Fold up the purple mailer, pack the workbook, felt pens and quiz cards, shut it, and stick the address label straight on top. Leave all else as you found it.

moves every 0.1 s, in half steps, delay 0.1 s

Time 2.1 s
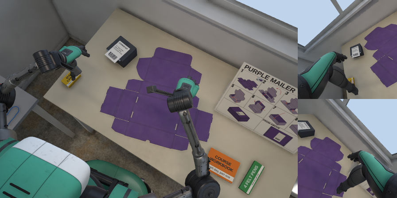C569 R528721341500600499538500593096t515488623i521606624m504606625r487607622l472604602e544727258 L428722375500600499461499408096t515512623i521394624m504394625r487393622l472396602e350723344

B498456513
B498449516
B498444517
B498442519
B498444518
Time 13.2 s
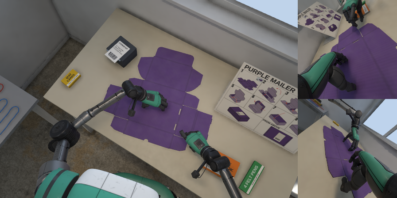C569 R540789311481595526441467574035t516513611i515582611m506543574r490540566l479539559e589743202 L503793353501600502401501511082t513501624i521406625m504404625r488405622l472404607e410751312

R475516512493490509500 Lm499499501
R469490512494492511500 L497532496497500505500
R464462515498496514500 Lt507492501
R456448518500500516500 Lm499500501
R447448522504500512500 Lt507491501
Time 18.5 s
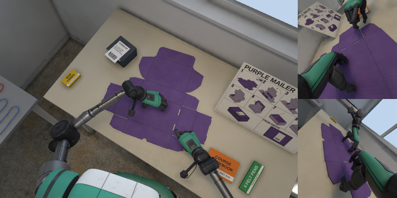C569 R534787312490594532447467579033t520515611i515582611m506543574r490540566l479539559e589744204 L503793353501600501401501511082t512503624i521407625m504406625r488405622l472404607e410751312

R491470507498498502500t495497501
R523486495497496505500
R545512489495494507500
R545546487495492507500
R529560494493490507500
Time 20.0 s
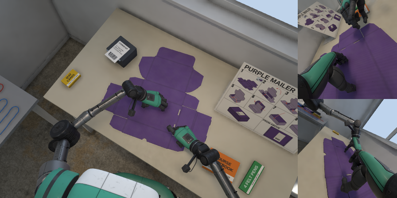C569 R522781315467591524444461573035t515512611i515582611m506543574r490540566l479539559e588749212 L503793353501600501401501511082t512503624i521407625m504406625r488405622l472404607e410751312

R427522527495492497500
R437544523493490493500
R448560520491488491500
R466554513491490493500
R485530506495494497500
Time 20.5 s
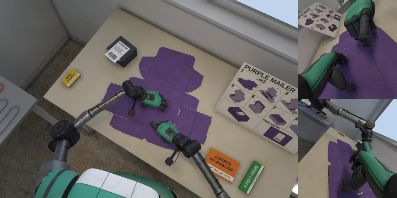C569 R504790321470594516436467570035t515512611i515582611m506543574r490540566l479539559e577763227 L503793353501600501401501511082t512503624i521407625m504406625r488405622l472404607e410751312

hold
hold
hold
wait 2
R503502506
hold
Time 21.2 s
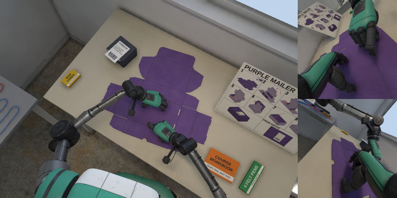C569 R503792321471594515435469569035t515512611i515582611m506543574r490540566l479539559e577764227 L503793353501600501401501511082t512503624i521407625m504406625r488405622l472404607e410751312

R503502506
hold
hold
hold
R541492490502508488500
R579484476505518477500
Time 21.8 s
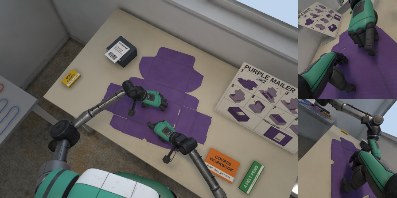C569 R504792321471594515435469569035t515512611i515582611m506543574r490540566l479539559e577764227 L503793353501600501401501511082t512503624i521407625m504406625r488405622l472404607e410751312

R602486465508522471500
R602494463506520469500
R602498465504520469500
R598500468504522473500
R571514476505516479500
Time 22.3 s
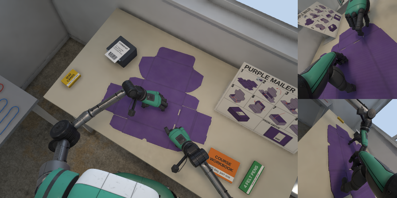C569 R527789314497597523441479578035t515512611i515582611m506543574r490540566l479539559e588750213 L503793353501600501401501511082t512503624i521407625m504406625r488405622l472404607e410751312

R540530486502508488500
R518536495
R508528501500502498500
R503516504
R500510502
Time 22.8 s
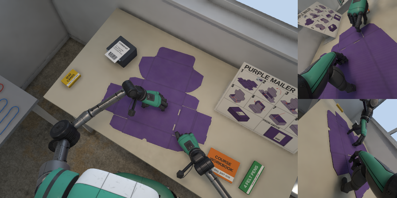C569 R538794310508596526445482582035t515513611i515582611m506543574r490540566l479539559e590743206 L503793353501600501401501511082t512503624i521407625m504406625r488405622l472404607e410751312

hold
Rt501499501
hold
R497508505
R489506508t502499502
R483506510
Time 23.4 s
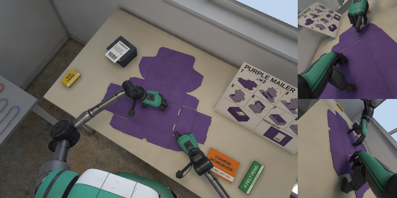C569 R537794310509596526445483582035t514513610i515582611m506543574r490540566l479539559e590744207 L503793353501600501401501511082t512503624i521407625m504406625r488405622l472404607e410751312

R481506511
R485506510t503499502
R491506507t504499502
Rt505501501
hold
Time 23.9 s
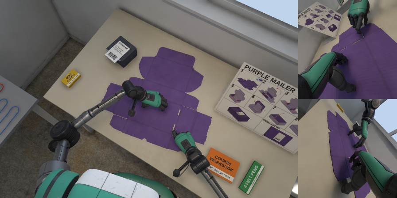C569 R535794311509596526445483582038t513510612i515582611m506543574r490540566l479539559e588748209 L503793353501600501401501511082t512503624i521407625m504406625r488405622l472404607e410751312

Rt506502500
Rt506503500
R495508505501500508500t507503500
R493506505504500514500t507504500
R495498505507502521500
R495490505510502525500t508505499
R493480505509502523500
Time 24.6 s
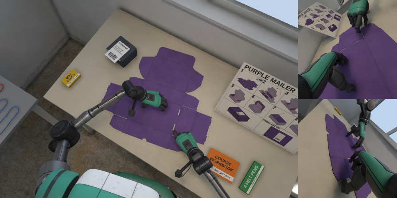C569 R534793311501596528447477581038t513510612i515582611m506543574r490540566l479539559e589746207 L503793353502600501401501511082t511503623i521407625m504406625r488405622l472404607e410751312

R489472506507500519500t507506498
R485466508504500514500t506507498
R483466510503502508500t500503499
R480464513t495498500 Lt504497501
R480466513500500502500
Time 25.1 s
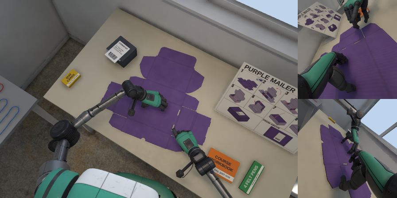C569 R530785313490594533450467580032t520516610i515582611m506543574r490540566l479539559e591741206 L503793353501600501401501512081t511503623i521407625m504406625r488405622l472404607e410751312

R507478503498496502500
R535496489495494505500
R548528485493492507500t499499500
R539556488493492509500
R518560495495492509500e497508496
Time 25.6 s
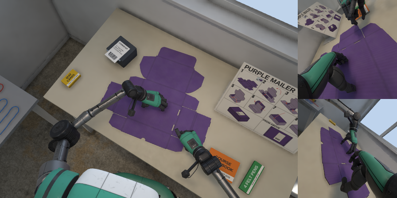C569 R535785311485595529448468579035t515513611i515582611m506543574r490540566l479539559e594733206 L503793353502600501401501512081t511504624i521408625m504407625r488405622l472404607e410751312

R497546505495490509500
R481526509493490507500
R472506514493490509500
R466474515496494513500
R458450520501498518500
